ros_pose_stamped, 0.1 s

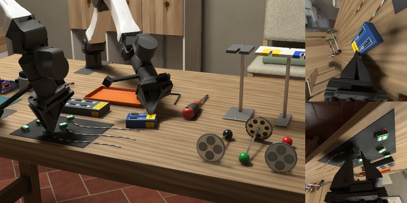R 290 -315 23, 12 37 -92, -91 41 4, 26. L 504 -142 33, 64 -54 -55, -40 37 -84, 0. Camera 999 -1210 487, -39 86 -34, 91 41 -2
right_pose: {position: {x: 0.2899, y: -0.3151, z: 0.0230}, orientation: {x: -0.528, y: 0.826, z: 0.125, w: 0.154}}
right_gripper: {position: 0.0259}
left_pose: {position: {x: 0.5042, y: -0.1421, z: 0.0331}, orientation: {x: -0.361, y: 0.803, z: -0.427, w: 0.207}}
left_gripper: {position: 0.0000}

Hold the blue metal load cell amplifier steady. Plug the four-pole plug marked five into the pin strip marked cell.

right_pose: {position: {x: 0.2889, y: -0.3148, z: 0.0213}, orientation: {x: -0.524, y: 0.829, z: 0.129, w: 0.150}}
right_gripper: {position: 0.0201}
left_gripper: {position: 0.0003}
